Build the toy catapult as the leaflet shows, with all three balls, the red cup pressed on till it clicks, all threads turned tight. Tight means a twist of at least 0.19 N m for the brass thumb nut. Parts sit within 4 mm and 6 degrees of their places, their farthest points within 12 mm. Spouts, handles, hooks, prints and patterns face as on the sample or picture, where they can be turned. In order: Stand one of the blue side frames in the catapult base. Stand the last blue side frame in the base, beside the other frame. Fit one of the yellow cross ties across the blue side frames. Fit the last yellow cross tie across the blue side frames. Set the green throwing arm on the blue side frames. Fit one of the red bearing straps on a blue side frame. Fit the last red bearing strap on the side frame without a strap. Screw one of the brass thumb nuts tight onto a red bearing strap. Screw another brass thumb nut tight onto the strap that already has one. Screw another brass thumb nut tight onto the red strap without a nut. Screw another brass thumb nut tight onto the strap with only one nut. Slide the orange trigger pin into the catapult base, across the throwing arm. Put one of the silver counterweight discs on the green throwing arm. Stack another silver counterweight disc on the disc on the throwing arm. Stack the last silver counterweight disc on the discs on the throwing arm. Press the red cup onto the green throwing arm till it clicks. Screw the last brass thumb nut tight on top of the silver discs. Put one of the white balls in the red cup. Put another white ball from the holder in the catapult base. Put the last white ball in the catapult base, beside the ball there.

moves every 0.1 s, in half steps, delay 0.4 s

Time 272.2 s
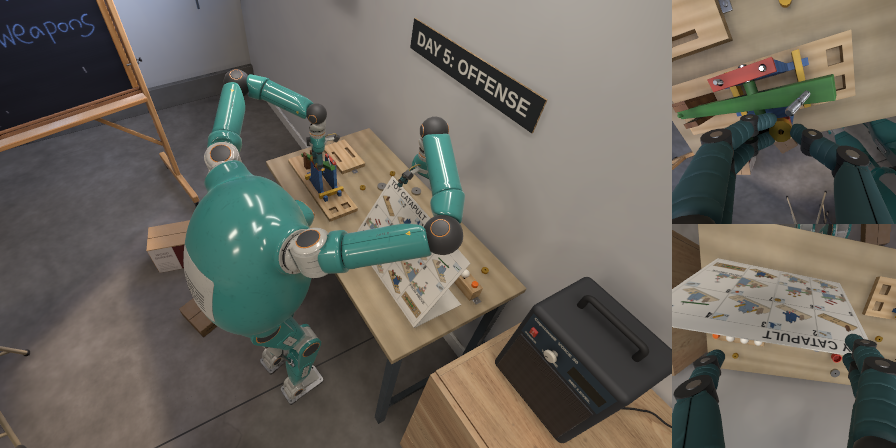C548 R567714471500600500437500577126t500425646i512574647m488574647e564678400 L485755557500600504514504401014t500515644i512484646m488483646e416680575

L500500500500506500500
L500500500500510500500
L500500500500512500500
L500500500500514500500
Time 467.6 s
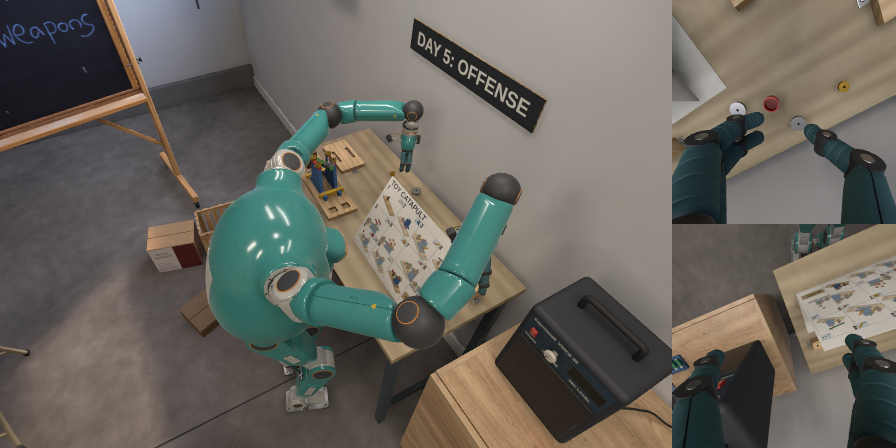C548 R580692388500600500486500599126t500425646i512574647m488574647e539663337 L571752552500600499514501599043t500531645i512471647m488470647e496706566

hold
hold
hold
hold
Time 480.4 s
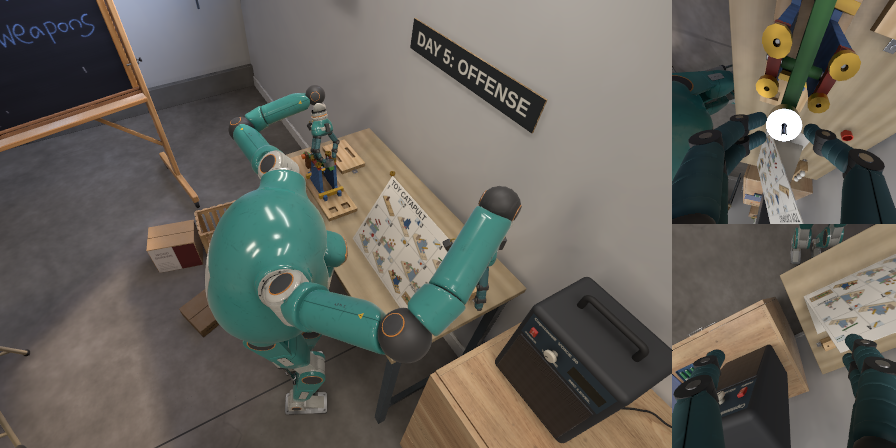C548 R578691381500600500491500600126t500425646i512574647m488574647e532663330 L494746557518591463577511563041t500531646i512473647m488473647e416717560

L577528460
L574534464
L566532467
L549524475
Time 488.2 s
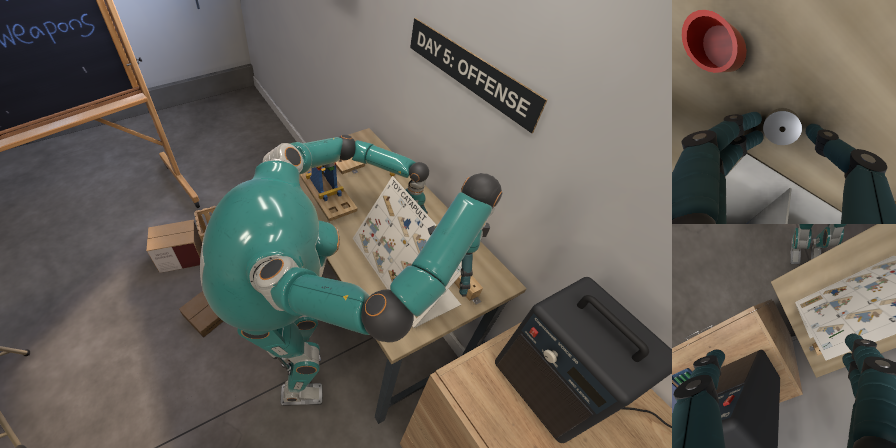C548 R572692390500600500492500600126t500425646i512574647m488574647e525663340 L576795523499600500589501455045t500532646i512469647m488471647e510736558

Lt500497499i500502499m500503499
Lt500491497i500506498m500507498
Lt500486495i500510497m500511496
Lt500484495i500511497m500512496
Li500511497
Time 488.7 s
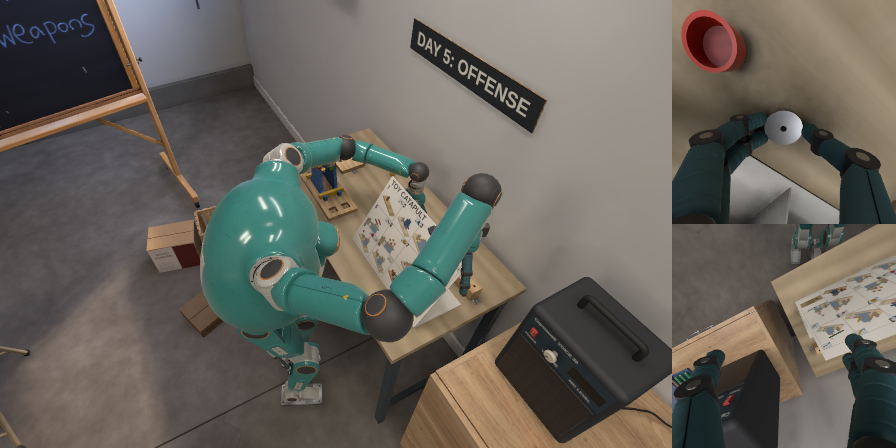C548 R572691390500600500492500600126t500425646i512574647m488574647e525663340 L576795523500600500589500455036t500527646i512474647m488475647e510736558

L500500500
L500492500
L500480500t500488497i500509498m500510498
L498460504t500490497i500508498m500508498
L489444507498498500500
L466438515496496500500t500489497m500509498
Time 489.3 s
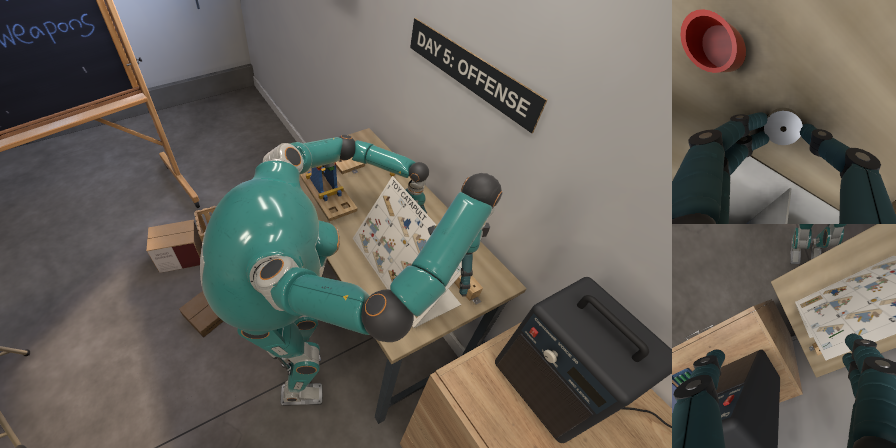C548 R572691390500600500492500600126t500425646i512574647m488574647e525663340 L576795523500600500589500455033t500526645i512475646m488477646e510736558

L445440527492492497500t500488496i500509497m500510497
L432440536490490497500t500486496i500511497m500511497
L426436537488490497500
L424436537488490497500m500512497
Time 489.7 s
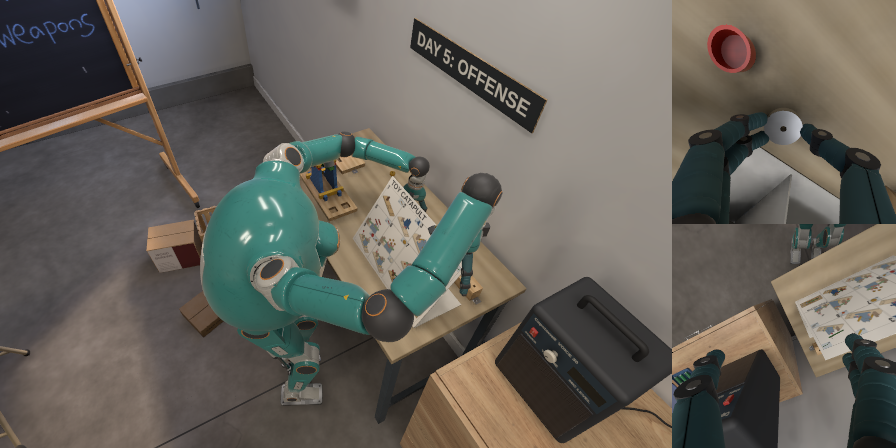C548 R572691390500600500492500600126t500425646i512574647m488574647e525663340 L575787523500600500590500456034t500526645i512474646m488476647e510733560

L424438537488488497500
L424440537488488497500
L428442535488490497500e405424531
L447456527492494499500
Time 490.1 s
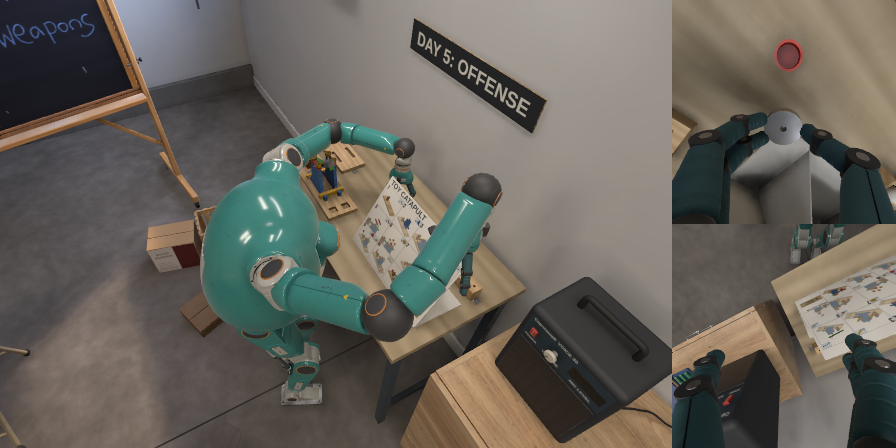C548 R572691390500600500492500600126t500425646i512574647m488574647e525663340 L562774530503600493592495462033t500526645i512475646m488476647e496725571

L466472517494496499500
L477480512496496500500
L479482512496496500500e466440497
Re500500500 L479480508496498500500e471446493
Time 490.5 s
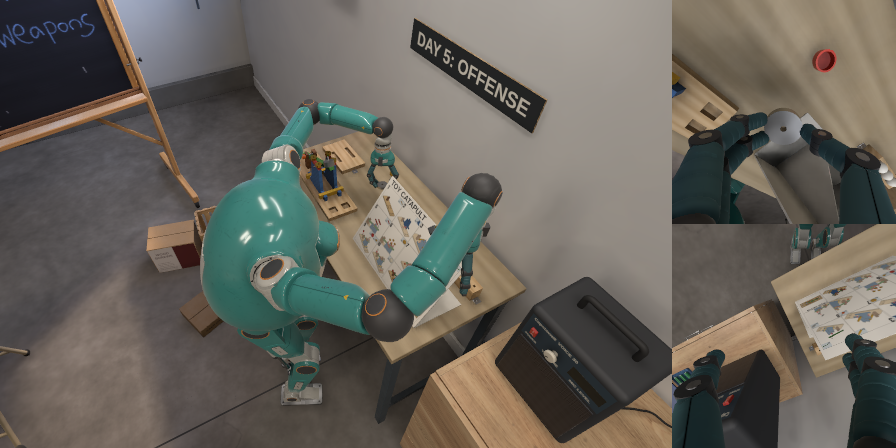C548 R572691390500600500492500600126t500425646i512574647m488574647e525663340 L545760538507599485595489471033t500526645i512475646m488477647e475710581

L477480506496500500500e477534508
L469480513494496501500e475598512
L457458530494492497500e449572507
L443452533492492497500
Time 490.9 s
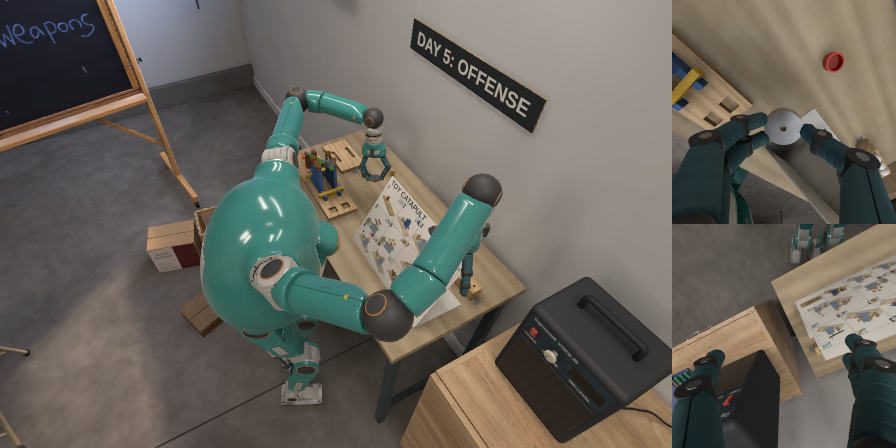C548 R572692390499600500492500600126t500425646i512574647m488574647e525662340 L539755540508598482596487474033t500526645i512475646m488477647e466698581

L433444532490490497500
L428442537488490499500e434538496
L422448541488490499500e422516492
Re502502498 L415458542488490499500e413506485
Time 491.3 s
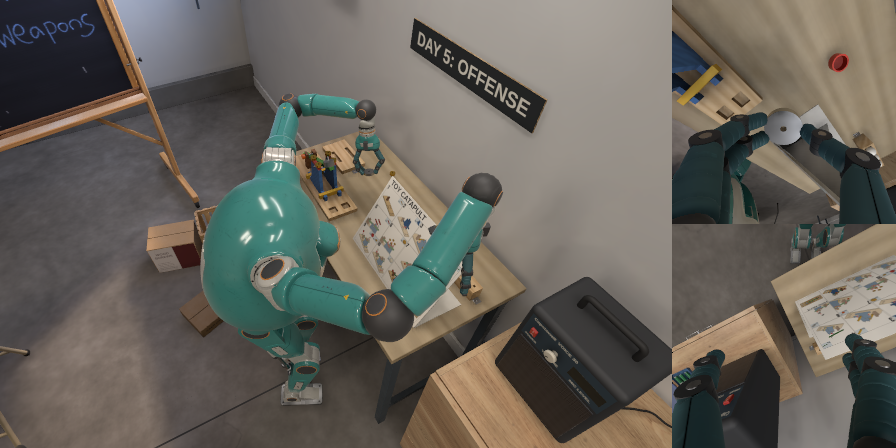C548 R572691390500600500492500600126t500425646i512574647m488574647e525662340 L532749544510597478596485477033t500526645i512475646m488477647e458709583

L412470542488490499500e406504479
L412484542488490499500e400498472
Re500500500 L422504535490492499500e409496469
L440518522492494499500e419492468
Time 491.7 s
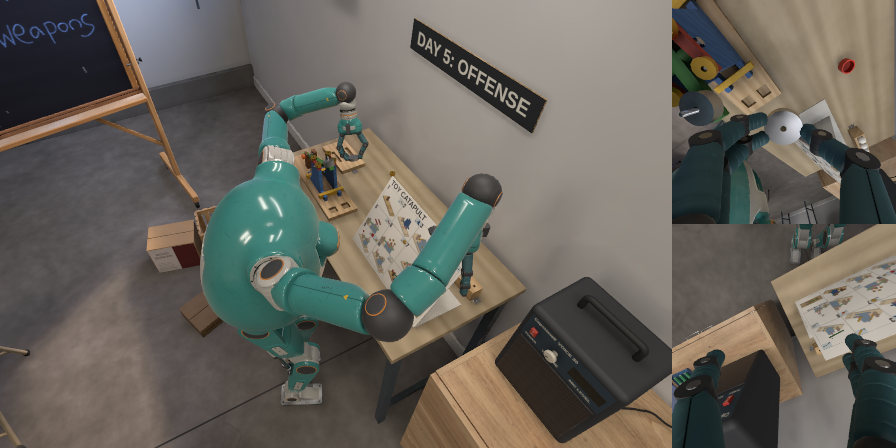C548 R572692390499600500492500600126t500425646i512574647m488574647e525663340 L517738551514595471597482486033t500526645i512475646m488477647e443717581

L467526507e448484479
L490532495498498502500e477492490
L505518492e494498497
L502508496
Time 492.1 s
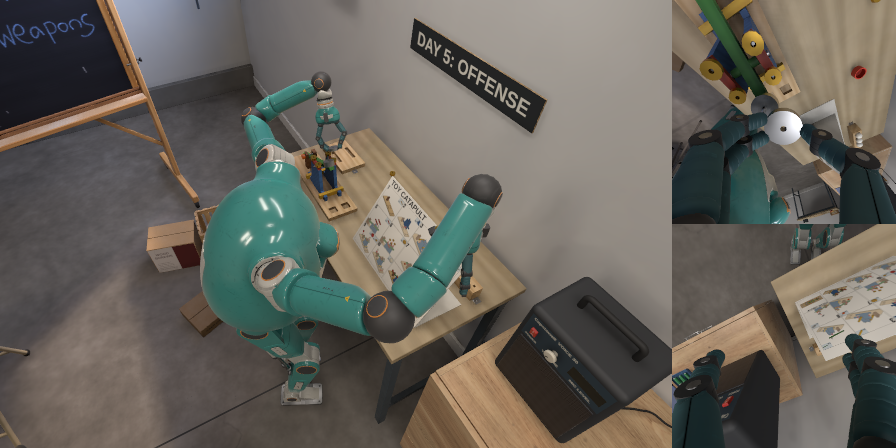C548 R572692390499600500492500600126t500425646i512574647m488574647e526664340 L498735560517592464598479495033t500526645i512475646m488477647e422717576

hold
hold
hold
L498500498498502500500
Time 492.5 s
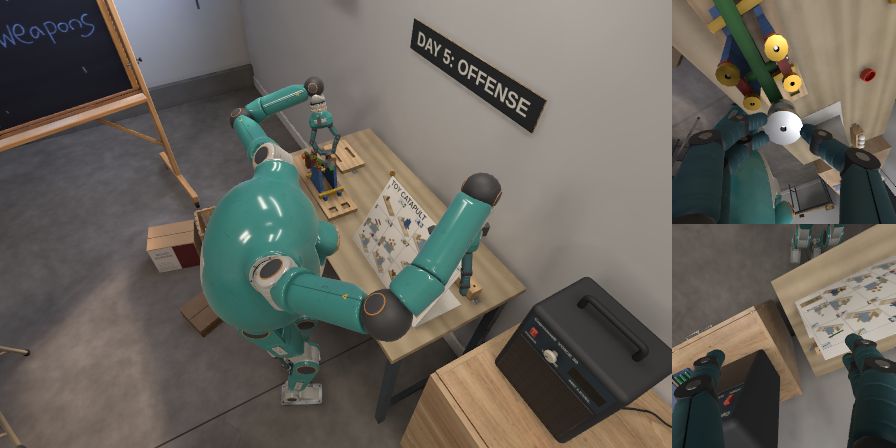C548 R572692390500600500492500600126t500425646i512574647m488574647e525662340 L494740560518591462598479497033t500526645i512475646m488477647e415716572

L496500496
L496502496498502502500
hold
L500504498
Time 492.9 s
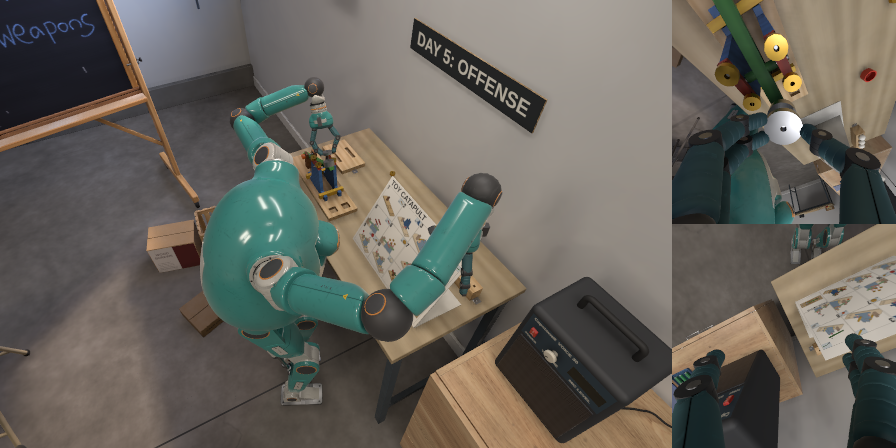C548 R572691390500600500492500600126t500425646i512574647m488574647e525662340 L494740560518591462598479497033t500526645i512475646m488477647e415716572

L502508496
L502510496
L502508496
L502508496
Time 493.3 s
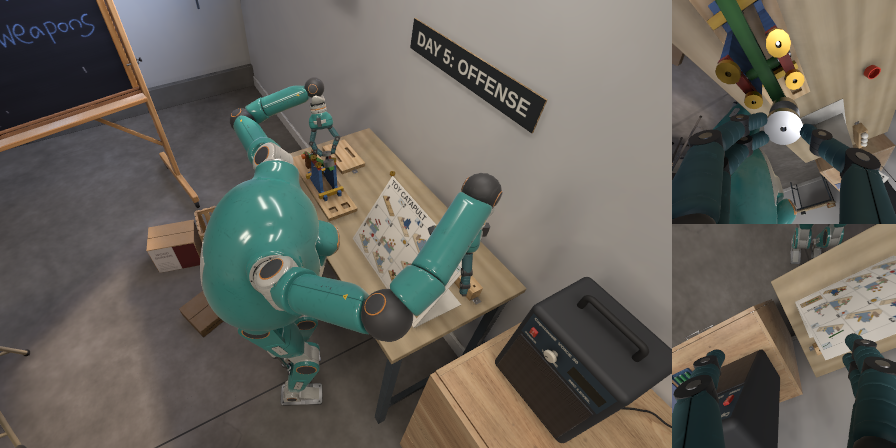C548 R572691390500600500492500600126t500425646i512574647m488574647e525662340 L493740559517590461598480496033t500526645i512475646m488477647e414716572

L502508496
L500508496
L500508496
L502508496
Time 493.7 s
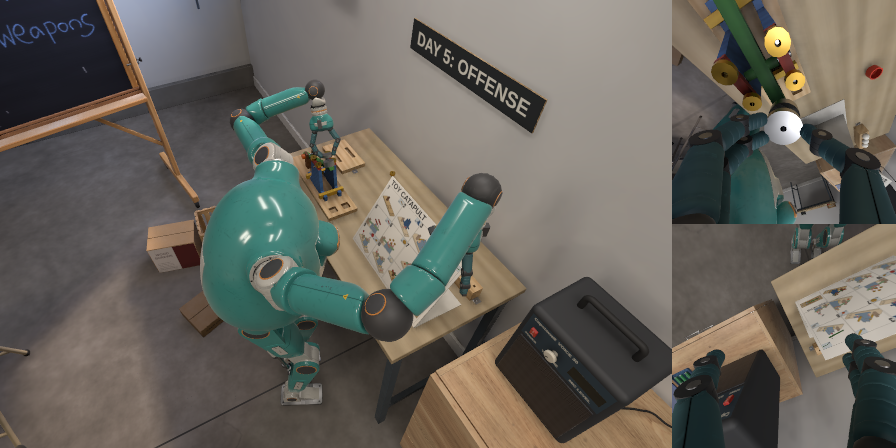C548 R572691390500600500492500600126t500425646i512574647m488574647e525662340 L494742558517590461598480496033t500526645i512475646m488477647e414717572

L502508496
L502508496
L502508498
L500504498
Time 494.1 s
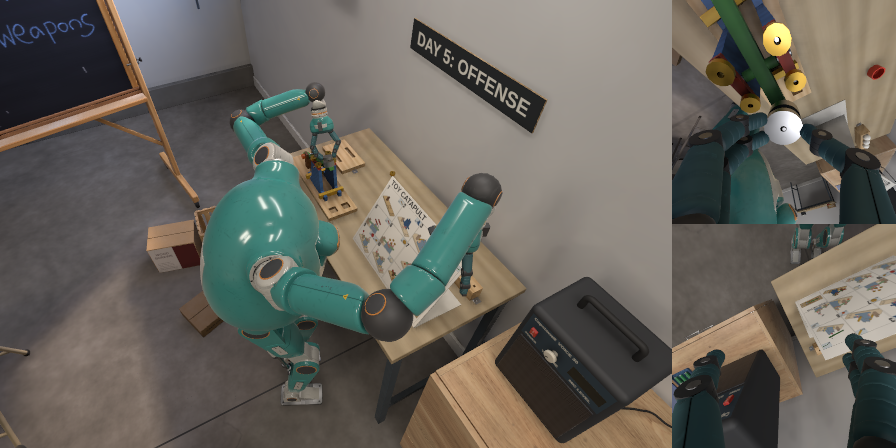C548 R572691390500600500492500600126t500425646i512574647m488574647e525662340 L494744557517590460598480496033t500526645i512475646m488477647e414717572

hold
hold
hold
Lt500487496i500510498m500511497
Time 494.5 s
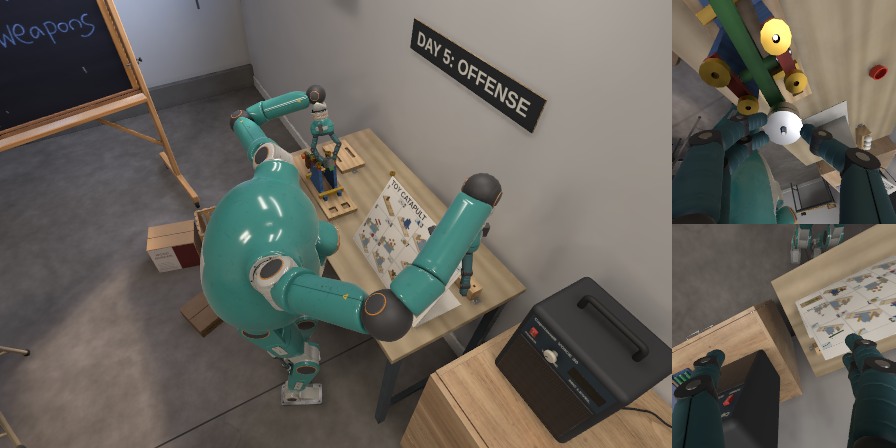C548 R572691390500600500492500600126t500425646i512574647m488574647e525662340 L494746557517590461598480496033t500526645i512475646m488477647e414718572

L500500502t500494498i500504499m500505498
L500498502t500501500i500499500m500499500
L500496502t500502500i500498500m500498500
L499486506t500503500i500497500m500497500
L498478516502500500500t500503500i500497500m500497500
L509480533506502501500t500502500i500499500m500496500
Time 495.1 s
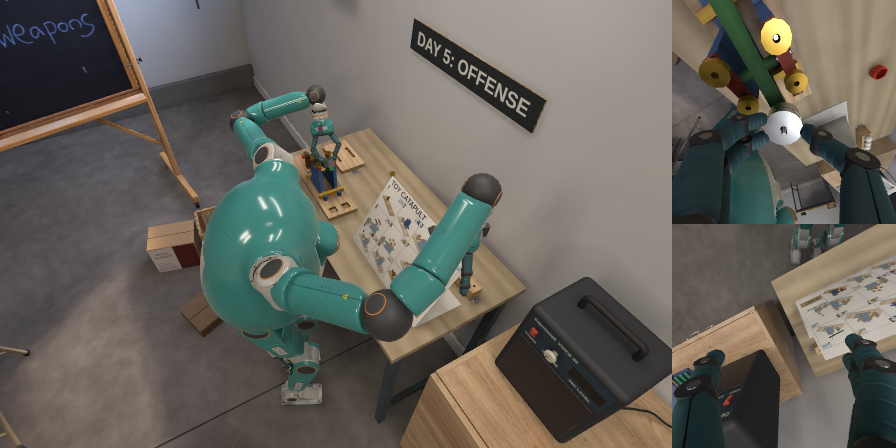C548 R572691390500600500492500600126t500425646i512574647m488574647e525662340 L494746557517590461598480496034t500526645i512474646m488477647e414718572

L525486551510504503500i500499500
L546498559516504506500
L563512550520504506500
L574528519522506506500e566452525
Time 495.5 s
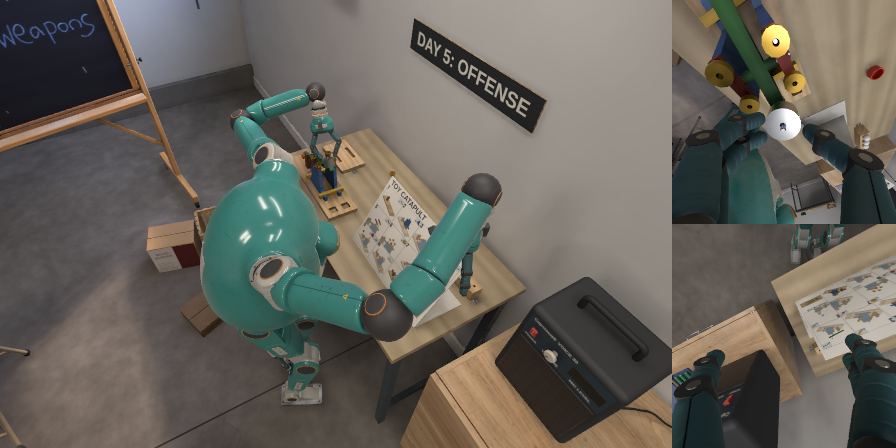C548 R572691390500600500492500600126t500425646i512574647m488574647e525662340 L494743558517591461598480496040t500530645i512471646m488474647e415717572

L582540486522506506500e572442519
L586544468520506506500
L586548462518504506500
L586542464518504506500
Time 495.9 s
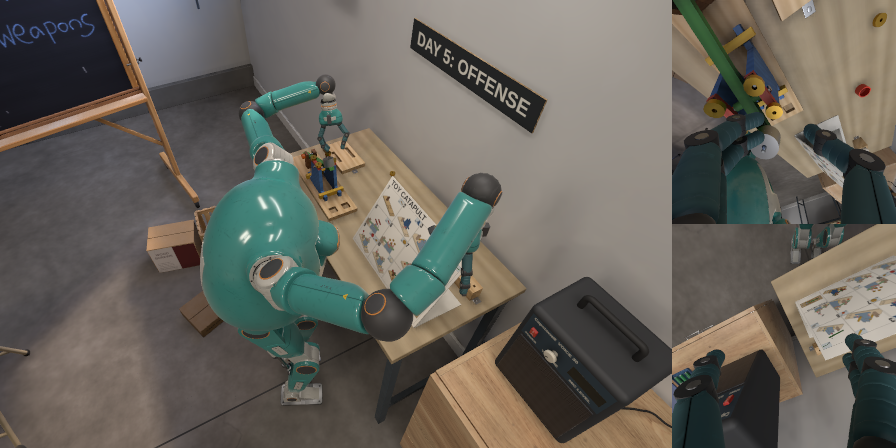C548 R572691390500600500492500600126t500425646i512574647m488574647e525662340 L503743570513595470598484491042t500530645i512471646m488471647e425710577

L582546466518504506500
L578542465518504506500
L569538469516504506500
L551528477512504503500
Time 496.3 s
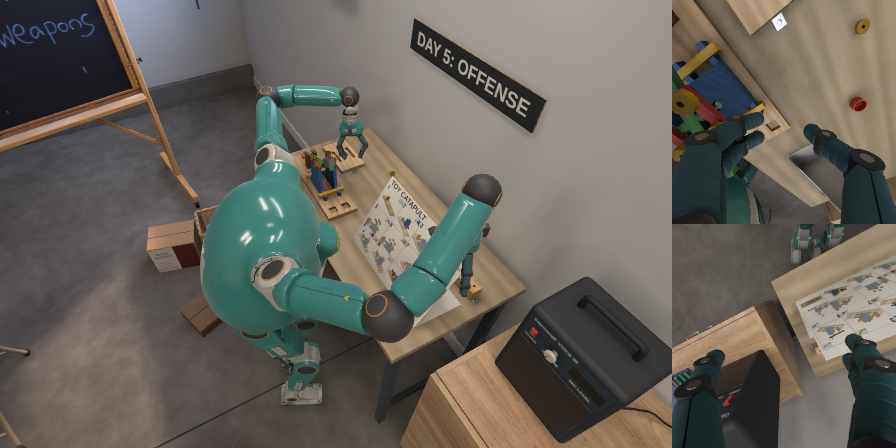C548 R572691390500600500492500600126t500425646i512574647m488574647e526663340 L522752565507598484598491485043t500530645i512471646m488471647e443697581

L534518485506502501500
L515510493502500500500
hold
L500500500
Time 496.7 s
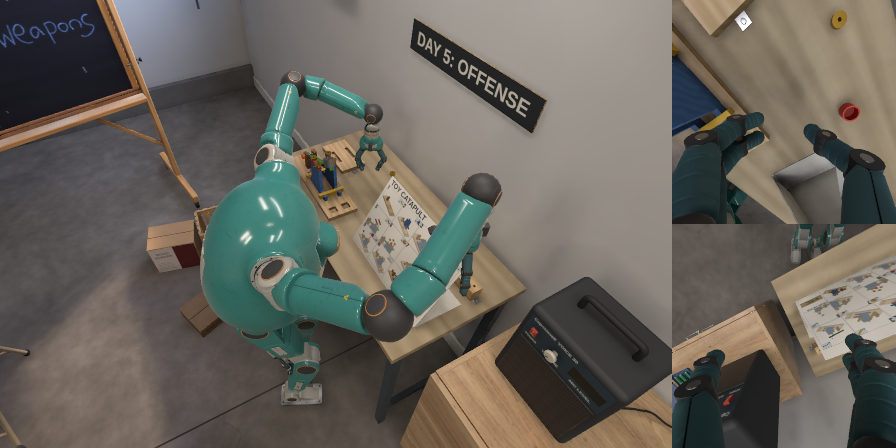C548 R572691390500600500492500600126t500425646i512574647m488574647e526663340 L538761558501600497598499481043t500530645i512471646m488471647e468680575

hold
hold
hold
hold
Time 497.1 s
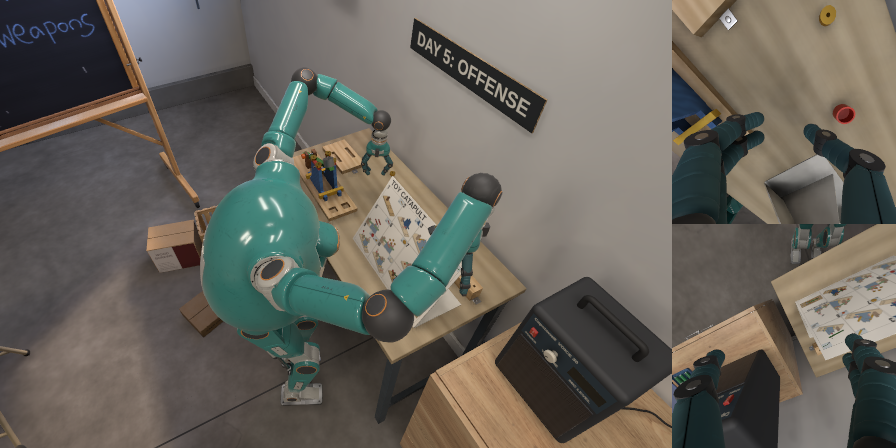C548 R572691390500600500492500600126t500425646i512574647m488574647e526663340 L542764557500600500598500480043t500530645i512471646m488471647e475676572

L500498500
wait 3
B501497500
B504491501
B508483502
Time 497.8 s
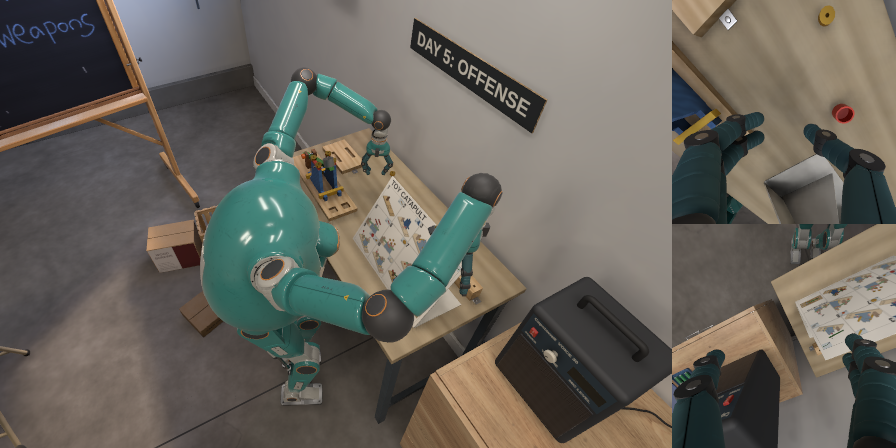C548 R572691390500600500492500600126t500425646i512574647m488574647e526663340 L543764556500600500598500480043t500530645i512471646m488471647e475676572

B510477503
B510477502
B508482502
B504490501
hold
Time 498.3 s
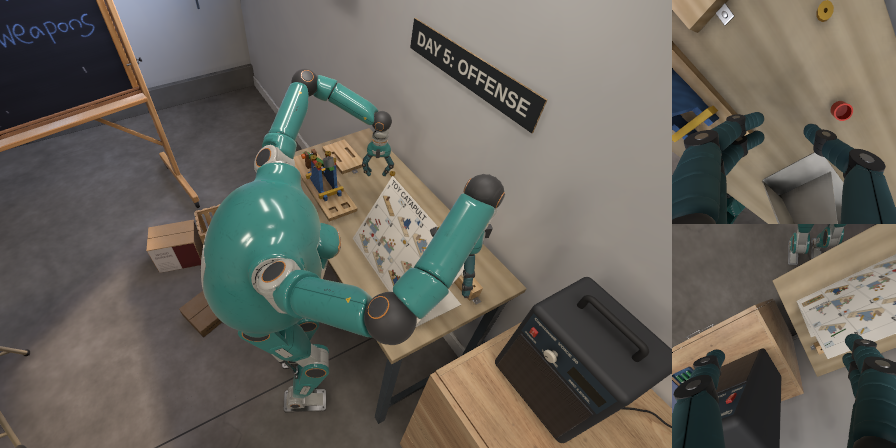C548 R573691387500600500492500600126t500425646i512574647m488574647e528663336 L544764554500600500598500480043t500530645i512471646m488471647e477676569

hold
hold
hold
hold
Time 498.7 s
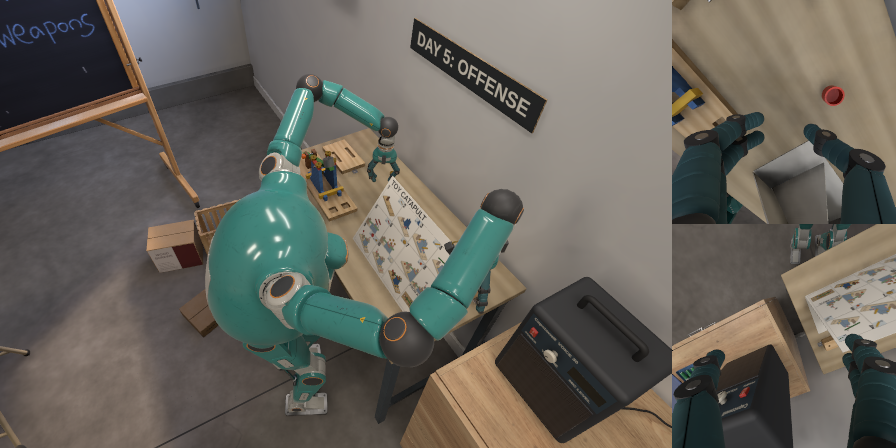C548 R579692379500600500491500600126t500425646i512574647m488574647e532663329 L548763546500600500598500481043t500530645i512471646m488471647e480676561

hold
L500500502
hold
hold
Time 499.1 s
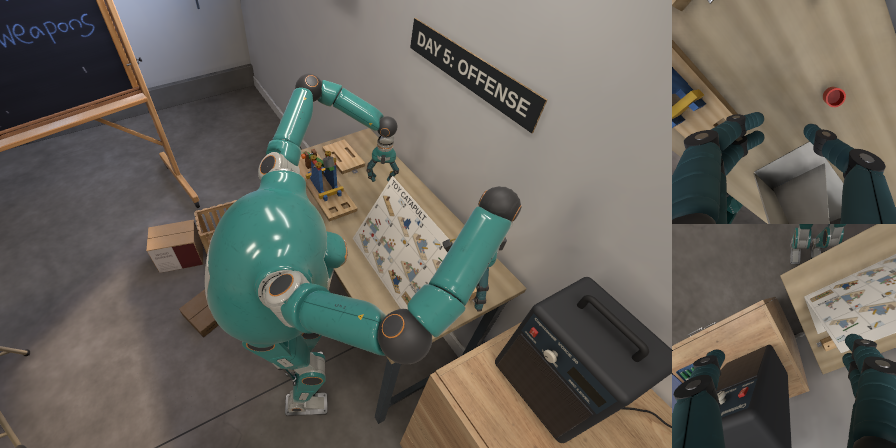C548 R578691380500600500491500600126t500425646i512574647m488574647e532663330 L547764546500600500598500480043t500530645i512471646m488471647e480676561

L516506500t500502500i500498500m500498500
L534516500
L555526498
L573534498
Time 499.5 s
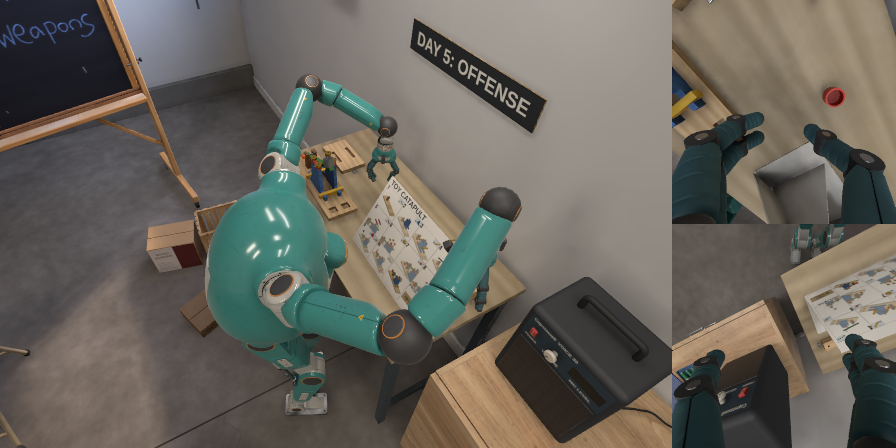C548 R578691380500600500491500600126t500425646i512574647m488574647e532663329 L548764547500600500598500481043t500530645i512471646m488471647e480676561

L583538497
L579536496
L561526498
L538518500
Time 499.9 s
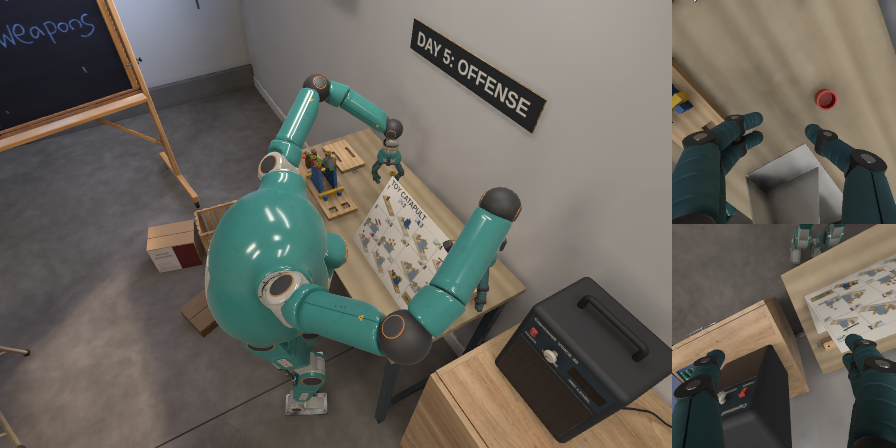C548 R578691380500600500491500600126t500425646i512574647m488574647e532663329 L554767546500600500598500481046t500532645i512469646m488469647e489675557

L518508500
hold
hold
hold
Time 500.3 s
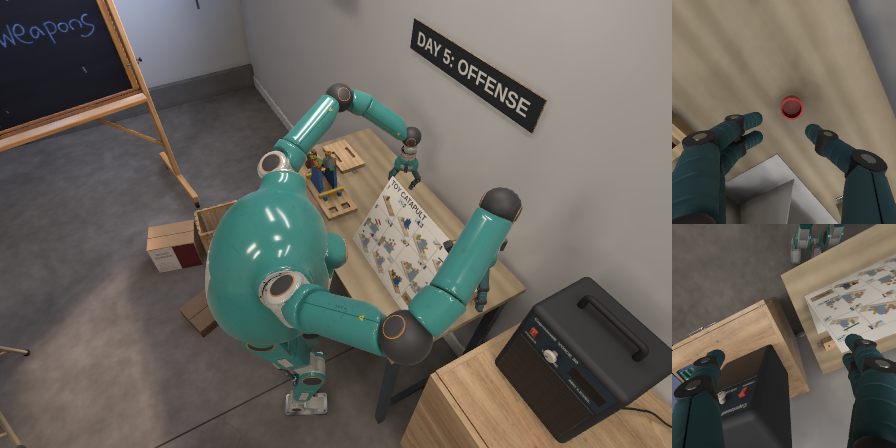C548 R578692380500600500491500600126t500425646i512574647m488574647e532663329 L571774546499600500598501480046t500532645i512469646m488469647e506678547

hold
L500512500
L500526500
L500530502
L500526502e506518503
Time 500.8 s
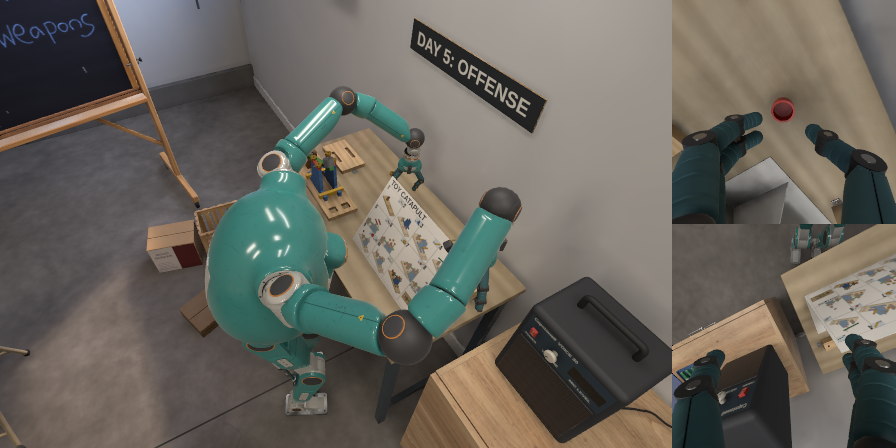C548 R578691380500600500491500600126t500425646i512574647m488574647e532663329 L573775545500600500598500480046t500532645i512469646m488469647e508679546

L498516500
hold
hold
hold
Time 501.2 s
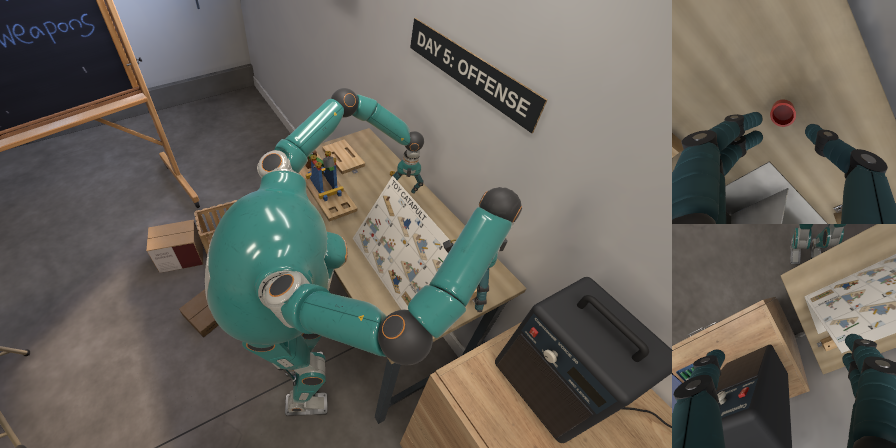C548 R578691380500600500491500600126t500425646i512574647m488574647e532663329 L573780546500600500598500480046t500532645i512469646m488469647e509681546

L502514498
L502526498
L500522498
hold
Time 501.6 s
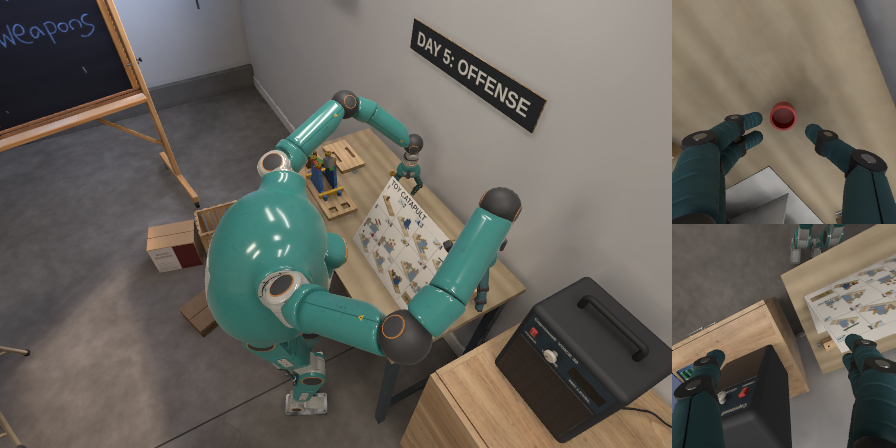C548 R578691380500600500491500600126t500425646i512574647m488574647e532663329 L573782546500600500598500480046t500532645i512469646m488469647e510683546

hold
L498500500
hold
hold
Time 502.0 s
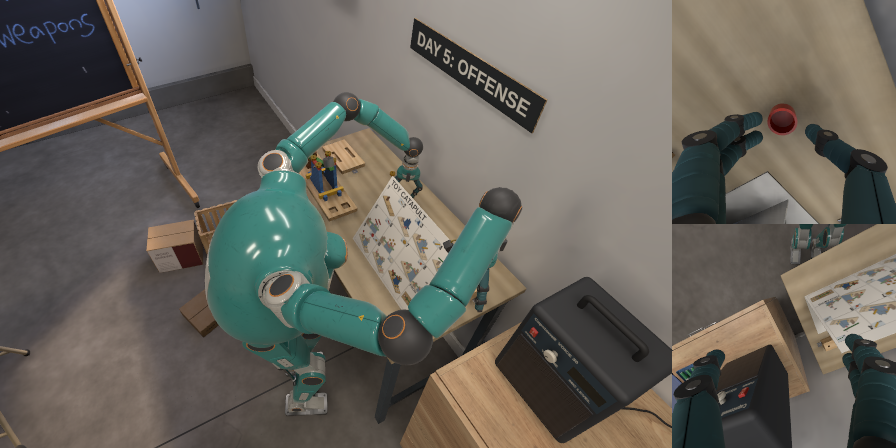C548 R578692380500600500491500600126t500425646i512574647m488574647e532663329 L573785545500600500598500480046t500532645i512469646m488469647e511685546

L500502500t500496500i500504500m500505500
Lt500495500i500505500
Lt500495500i500505500m500506500
Lt500495500i500505500m500506500
Lt500495500i500505500m500506500
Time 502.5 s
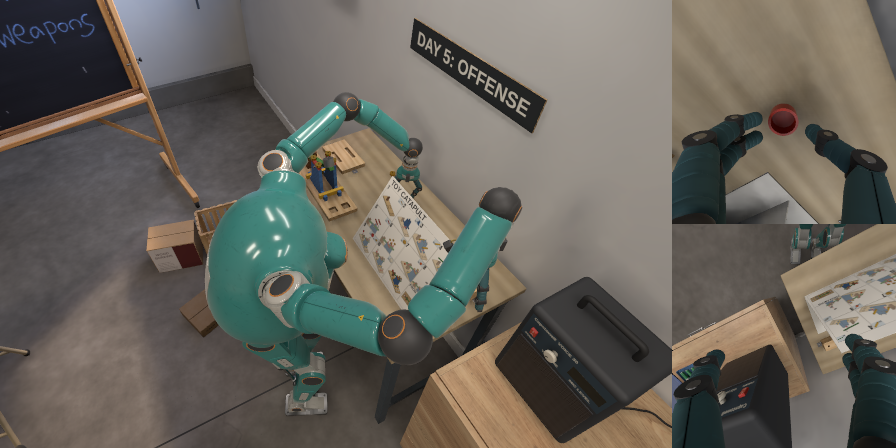C548 R578691380500600500491500600126t500425646i512574647m488574647e532663329 L573786545500600500598500480046t500532645i512469646m488469647e511685546

Lt500495500i500505500m500506500
Lt500495500i500505500m500506500
Lt500495500i500505500m500506500
Lt500495500i500505500m500506500
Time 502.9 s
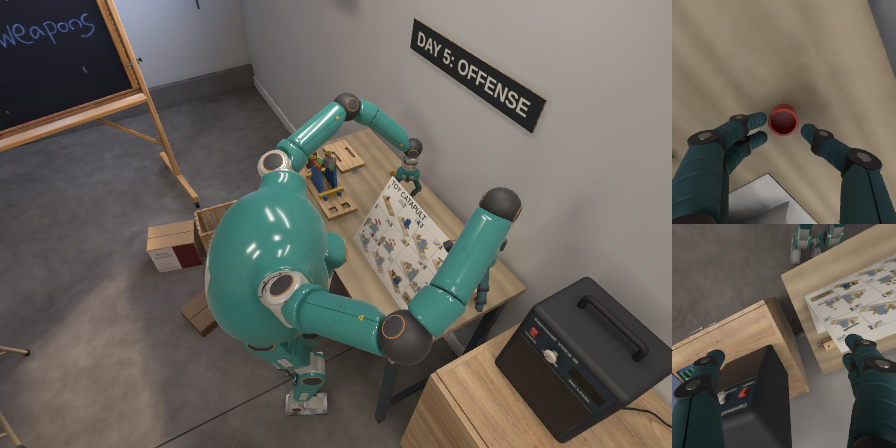C548 R578691380500600500491500600126t500425646i512574647m488574647e532663329 L573786545500600500598500480035t500527645i512474646m488475647e511685546

Lt500495500i500505500m500506500
Lt500495500i500505500m500506500
L498502500t500495500i500505500m500506500
Lt500495500i500505500m500506500
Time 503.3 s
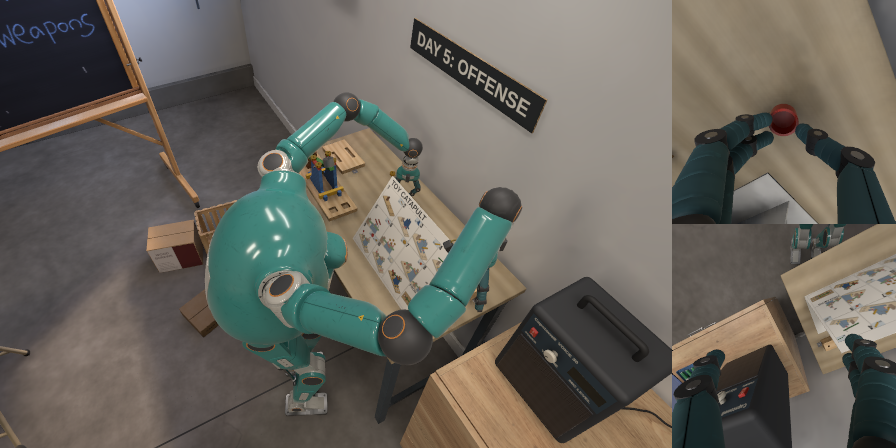C548 R578691380500600500491500600126t500425646i512574647m488574647e532663329 L573786545500600500598500480022t500520645i512480646m488482647e511685546

Lt500495500i500505500m500506500
Lt500495500i500505500m500505499
Lt500495500i500505500
Lt500495500i500505500m500502500
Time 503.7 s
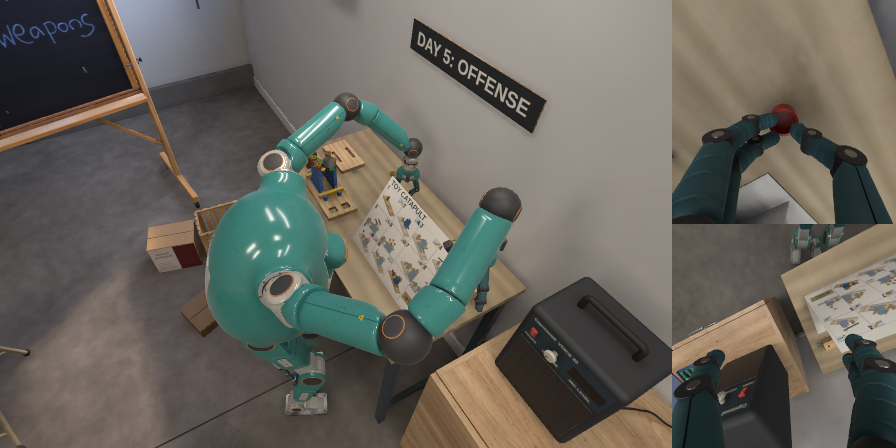C548 R578691380500600500491500600126t500425646i512574647m488574647e532663329 L573786545500600500598500480010t500514645i512486647m488489647e511685546

Lt500499500i500501500m500501500
Lt500501500i500499500m500500499
Lt500510500i500491500m500491500
Lt500520500i500481500m500479500
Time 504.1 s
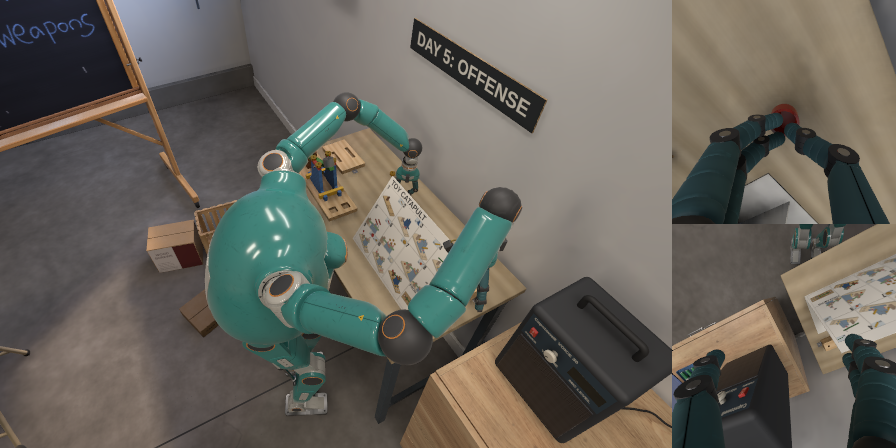C548 R578691380500600500491500600126t500425646i512574647m488574647e532663329 L572786545500600500598500480000t500508645i512491647m488495646e511685546

Lt500523500i500478500m500475501
hold
Lm500490500
hold
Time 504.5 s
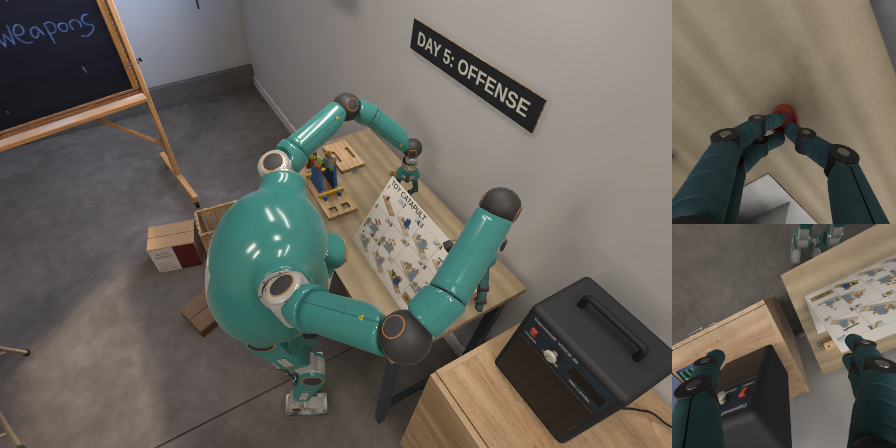C548 R578691380500600500491500600126t500425646i512574647m488574647e532663329 L572786545500600500598500480005t500512646i512489647m488491646e511685546

hold
hold
hold
hold
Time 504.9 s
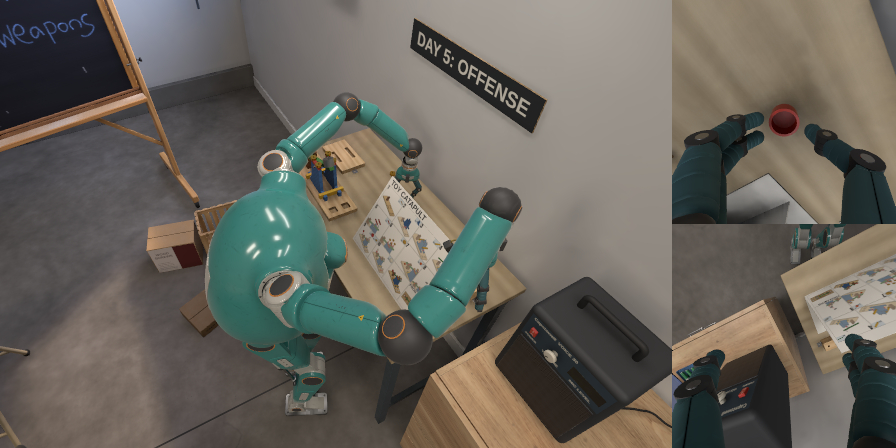C548 R578691380500600500491500600126t500425646i512574647m488574647e532663329 L572786545500600500598500480045t500532646i512470647m488470647e511685546

hold
L500498500
L502488500
L502480500
L502478500
L502484500
L502492500
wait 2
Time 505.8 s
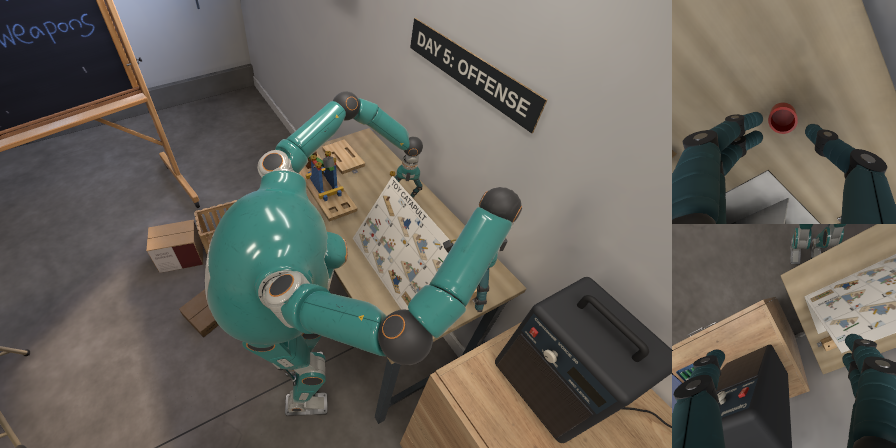C548 R578691380500600500491500600126t500425646i512574647m488574647e532663329 L573784545500600500598500480046t500532646i512469647m488469647e510684546

L500490500500512500500
L500482500500524500500
L500488498500534500500
L500500498500536500500
